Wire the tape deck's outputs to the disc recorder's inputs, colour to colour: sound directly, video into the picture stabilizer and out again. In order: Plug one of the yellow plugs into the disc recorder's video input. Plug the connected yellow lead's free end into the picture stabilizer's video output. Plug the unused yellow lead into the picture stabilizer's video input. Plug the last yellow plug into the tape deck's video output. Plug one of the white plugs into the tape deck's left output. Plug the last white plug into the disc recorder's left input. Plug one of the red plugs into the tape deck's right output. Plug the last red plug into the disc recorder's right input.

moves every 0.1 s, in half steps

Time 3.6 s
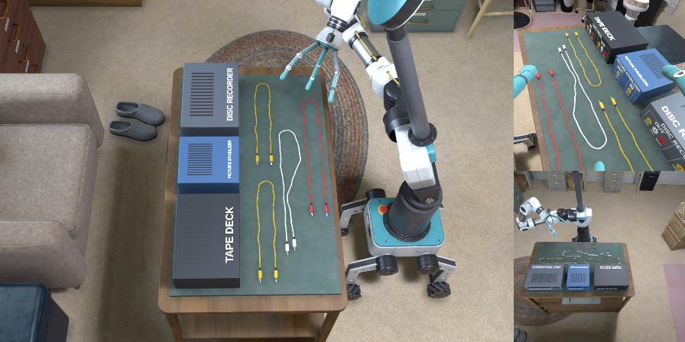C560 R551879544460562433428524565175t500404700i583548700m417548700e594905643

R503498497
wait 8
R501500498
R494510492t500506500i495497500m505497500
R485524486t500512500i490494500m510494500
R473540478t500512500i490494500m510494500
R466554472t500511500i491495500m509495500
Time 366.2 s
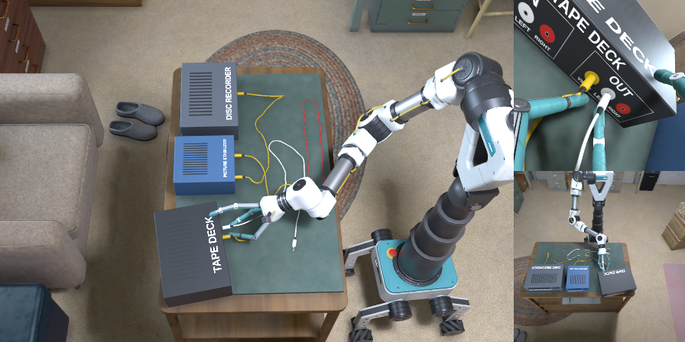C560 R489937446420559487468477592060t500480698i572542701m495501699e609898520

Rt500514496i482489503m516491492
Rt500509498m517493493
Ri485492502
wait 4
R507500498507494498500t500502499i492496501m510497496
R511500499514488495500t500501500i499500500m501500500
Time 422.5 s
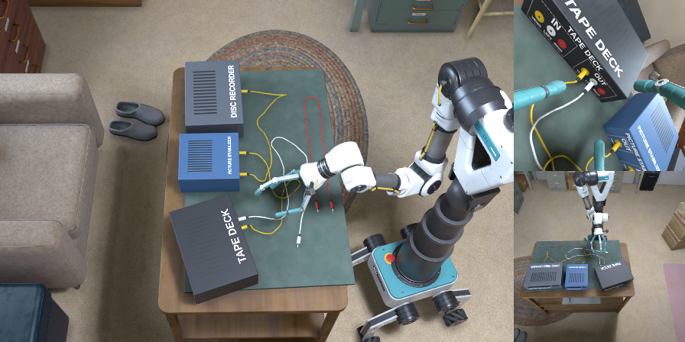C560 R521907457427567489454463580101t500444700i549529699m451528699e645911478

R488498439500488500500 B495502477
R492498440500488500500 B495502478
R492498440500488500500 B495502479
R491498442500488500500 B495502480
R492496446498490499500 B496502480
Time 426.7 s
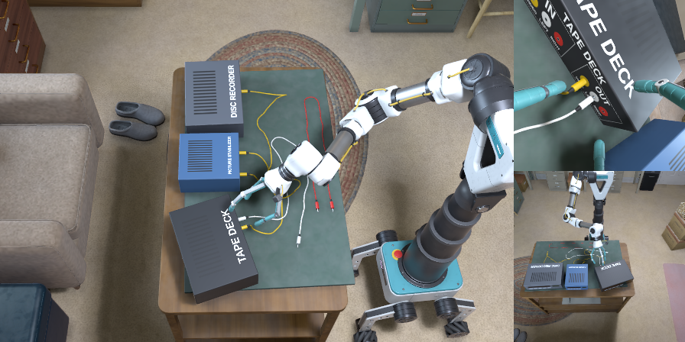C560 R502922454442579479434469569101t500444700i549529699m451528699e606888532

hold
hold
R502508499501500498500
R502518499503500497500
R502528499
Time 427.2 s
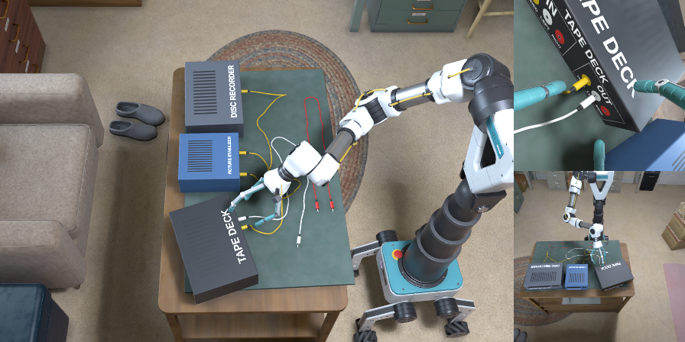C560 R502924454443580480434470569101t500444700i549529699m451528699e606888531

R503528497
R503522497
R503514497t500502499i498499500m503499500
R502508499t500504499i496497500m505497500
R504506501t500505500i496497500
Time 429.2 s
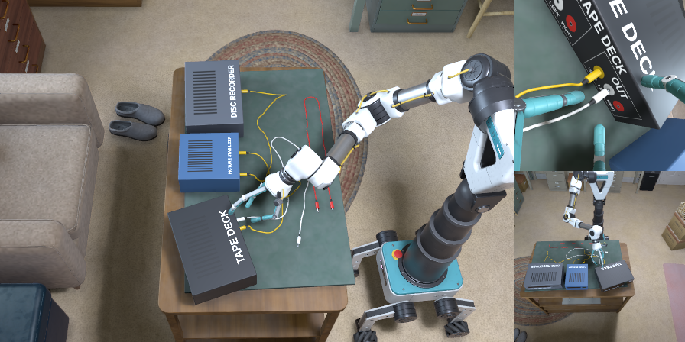C560 R503931456442579480434469568072t500472699i559533699m473516699e609891532

R501510498494502515500t500505500m504498500
R501514498492500521500t500505500m504498500
R501518498491500526500t500505500m504497500e542524520
R501520498490500528500t500505500i498500500m504497500
R499520496490500530500t500505500m504498500
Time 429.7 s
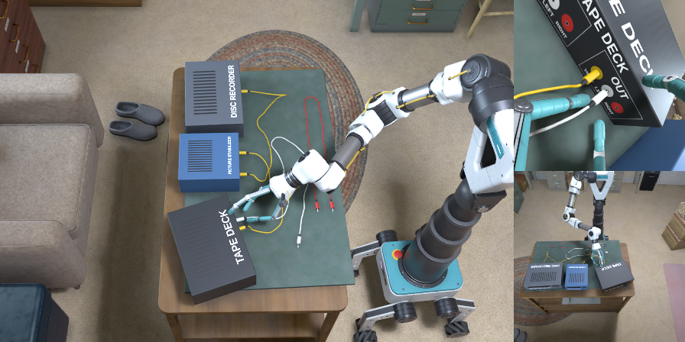C560 R501933455430568476440463571063t500480699i561534699m479512699e616895535

R500520494490500530500t500505500m504498500
R498520493490500528500t500505500i497500501m504498500
R500516494491500525500t500505500m504498500
R500512494493500519500t500505500i498499501m504498500
R500508494494500513500t500499500i498499500m504498500
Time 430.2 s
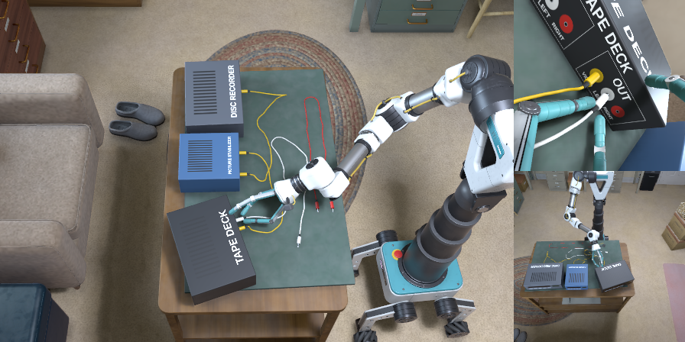C560 R500936454421554472446458573056t500487699i562537699m485509699e626901534

Ri499499500m504498500
R501502496499500504500m504497500
Rm504497500
R503498497m504497500
Rm504498500
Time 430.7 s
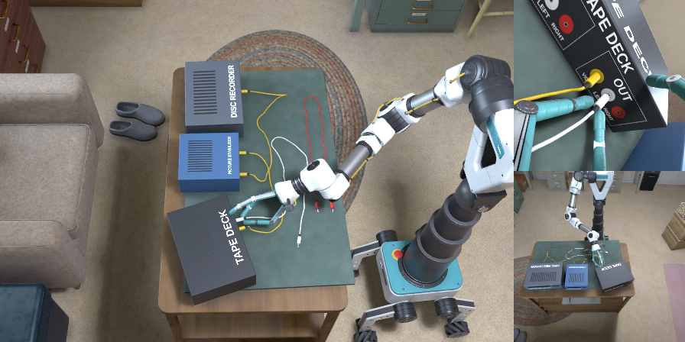C560 R500936454419551472447457573053t500485699i563537699m491505699e628902533

Rm504498500
Rt500502499i496497501m502499499
Rt500506498i489493502m507496497
Rt500511497i482489502m513493494
Rt500513496i479487501m515491493
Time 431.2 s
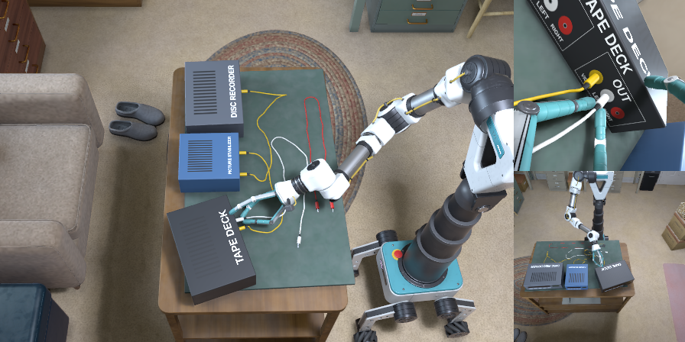C560 R500936454419551472448457574046t500489698i560536700m496504698e628902533

Rt500511496m513490494
Rm512489494
hold
Rt500505499i490494501m506494497
Rt500500501i500501500m500501500
Rt500499500i501500500m499501500
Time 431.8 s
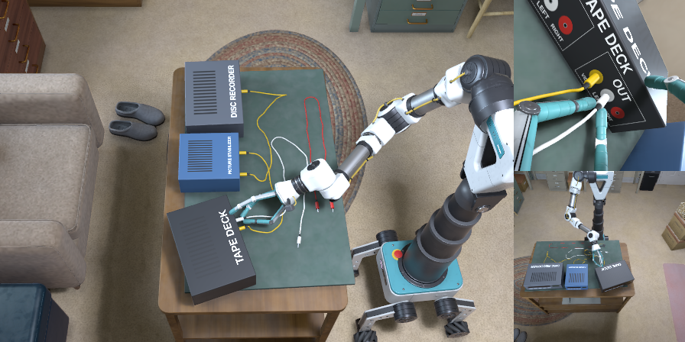C560 R500936454419551472447457573048t500488699i562537699m496506698e628902533

Rt500499499i501500500m499501500
Rt500498499m499500499
Rm499500500
R502496499
hold
hold
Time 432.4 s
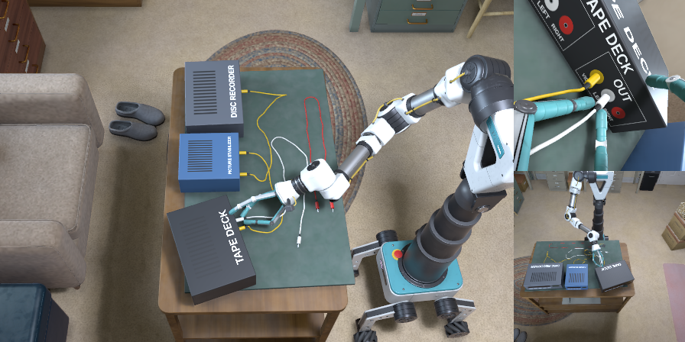C560 R500936454419551472447457573051t500486698i563538699m494506698e628902533

R502494499
R502494501i499499501
R500494500
R498494499
R494494500
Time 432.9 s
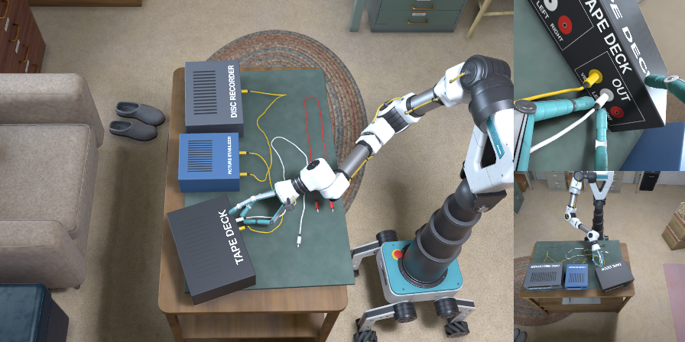C560 R500936454419551472447457573051t500486698i562537700m494506698e628902533

R492496500
R492496500
R490496499i498499500
R492496498t500502501i497499500
R494498498t500502500i496498499
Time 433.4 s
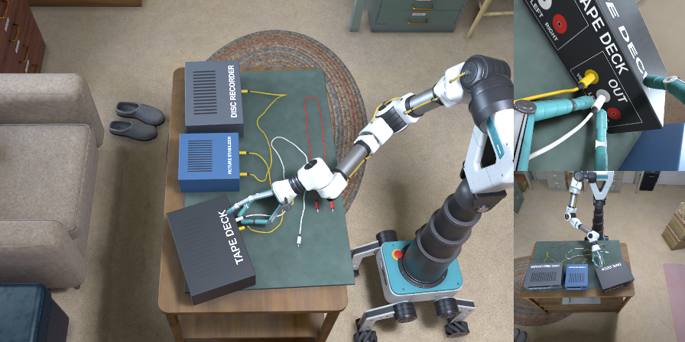C560 R498935454419551472447457573050t500485699i560536700m494506698e626902533

hold
Rt500503499
Ri497498500
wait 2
R501496496t500501499i498499501m498501500
hold
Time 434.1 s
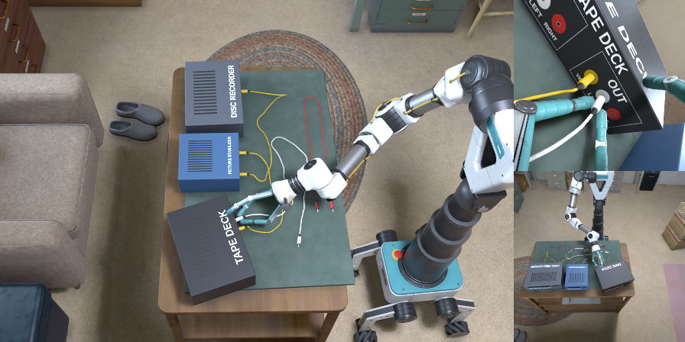C560 R498935454419551472447457573049t500485698i560535699m494507698e626902532

R500494494
hold
R500496494
Rt500501500
hold
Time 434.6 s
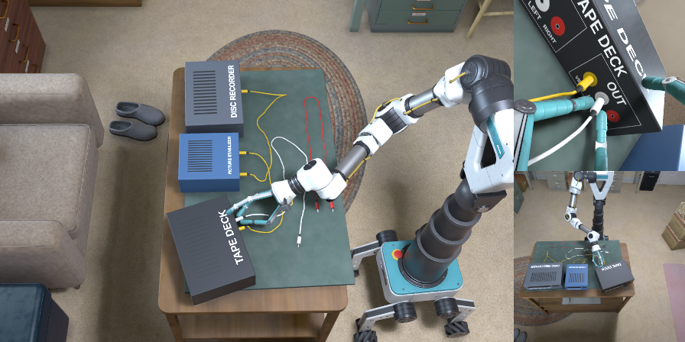C560 R497935454419551472447457573049t500485698i558535700m492507698e626902532

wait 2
Rt500499501i501499500m499498501
Rt500501501m501497501
Rt500502501
Rt500504501m503497501
Rt500502499i495497500m504497498
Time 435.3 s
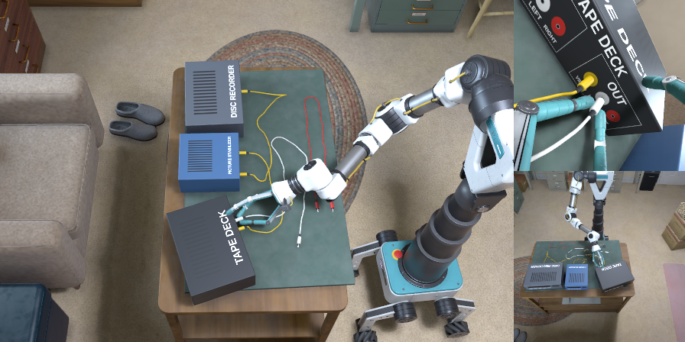C560 R497935453419551472447457573049t500486700i559535700m492506700e626902532

R502498499t500508497i487492501m511493495
Rt500513494i480488500m517489491
Rt500514494i480489500m516488491
Rt500512495i484491500m513489493
R502502499t500513495i482489500m514487492
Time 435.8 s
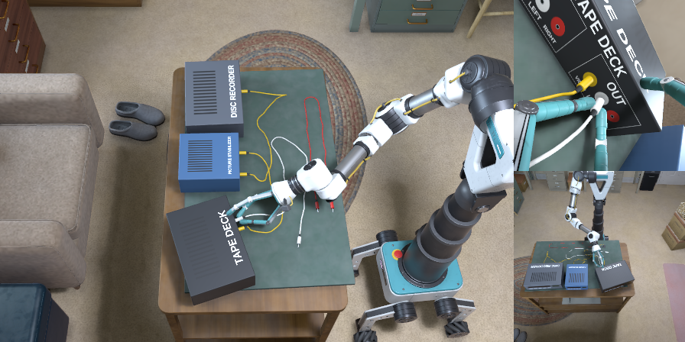C560 R497935453419551472448457573044t500487698i556533700m495505698e626902532

hold
R504504499m513487493
R504506499m513486493
hold
hold
hold
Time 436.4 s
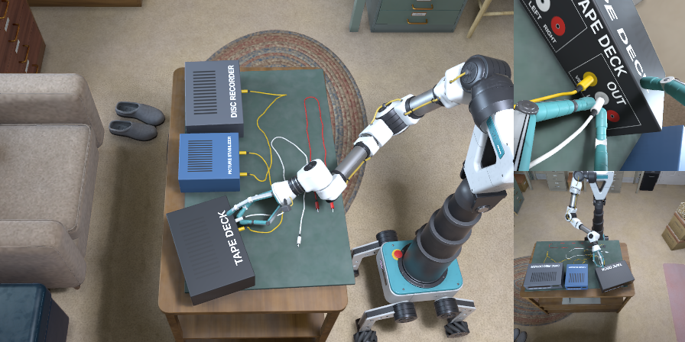C560 R497935453418550472448457574044t500487698i557532700m496505698e626902531

Ri481490500m512485493
hold
R504506501
Rt500513496m511484493
hold
R504506501
hold
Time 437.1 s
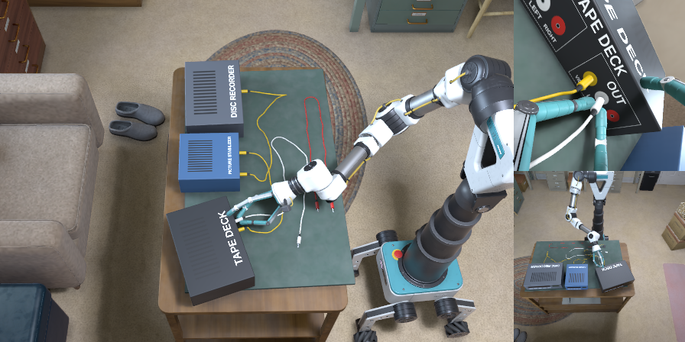C560 R497935453418550471448457573044t500487698i557532700m496505698e626902531

Rm510484493
hold
hold
Rm509483493
hold
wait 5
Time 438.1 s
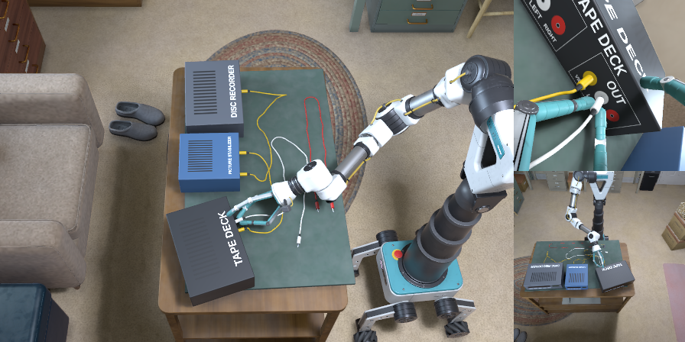C560 R497935453418550471448457573044t500487699i557532700m495504698e626902531

Ri482491500m508482494
hold
hold
hold
hold
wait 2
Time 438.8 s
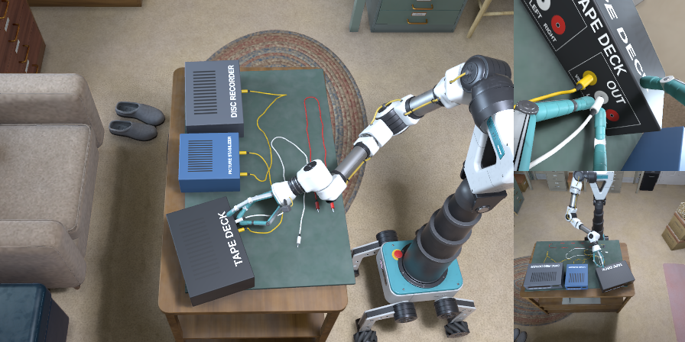C560 R497935453418550471448457573044t500486699i557532700m495504699e626902531

hold
hold
hold
hold
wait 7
Ri481492500
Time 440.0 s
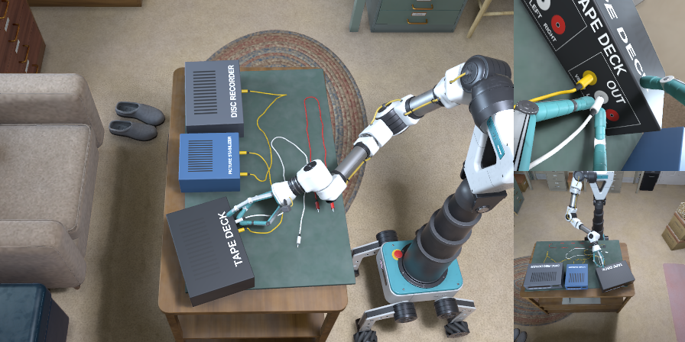C560 R497935453418550471448457573044t500486699i557532700m495504699e626902531

hold
hold
hold
hold
hold
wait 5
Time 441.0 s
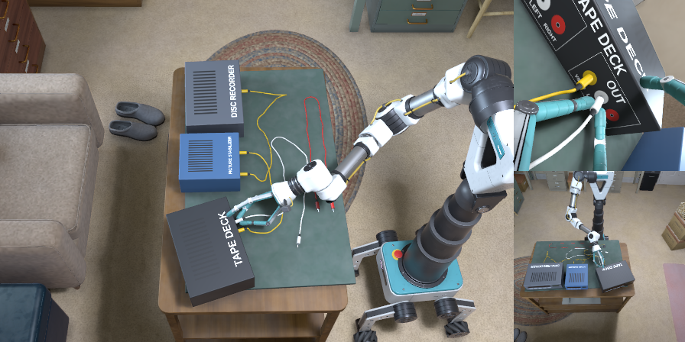C560 R497935453418550471447457573044t500486699i557532700m495504699e626902531

hold
hold
hold
hold
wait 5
R503508503498502499500
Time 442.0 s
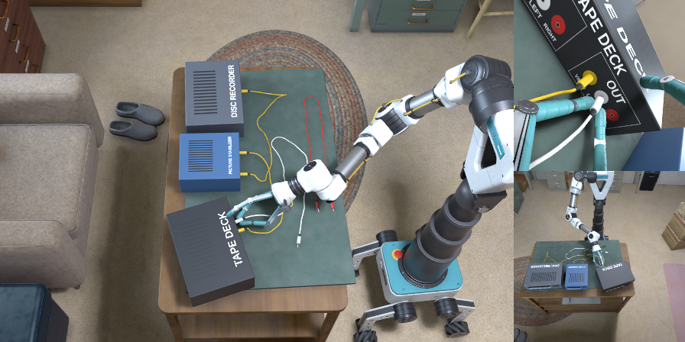C560 R497935453418550471447457573044t500486699i557532700m495504699e626902531

R504510501496502501500e509506498
R504512499495504503500e514508494
R504514499493504502500e515510492
R504514499495504503500i480493500e512508493
R504512501e509506496
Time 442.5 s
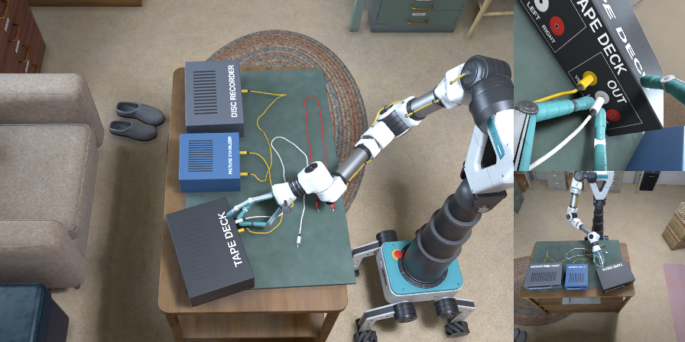C560 R497935452417547471450458576045t500486699i559532700m495504699e628903530

Re504504499
hold
hold
hold
Ri478493500
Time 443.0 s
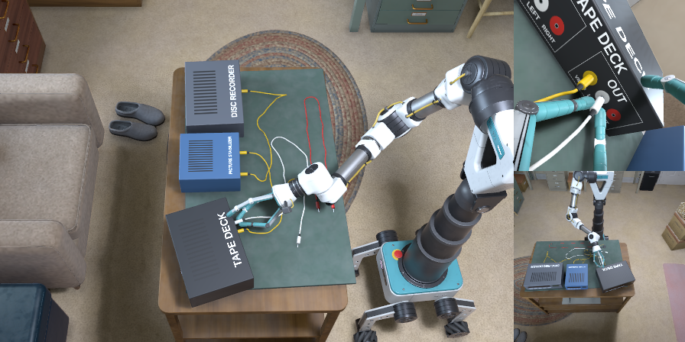C560 R497936452416546471450458576045t500486699i559532700m495504699e628904529

hold
hold
hold
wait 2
R503508503498502501500t501517493i473491499m511480491
R499508502495504503500t501518493i471491499m512479491
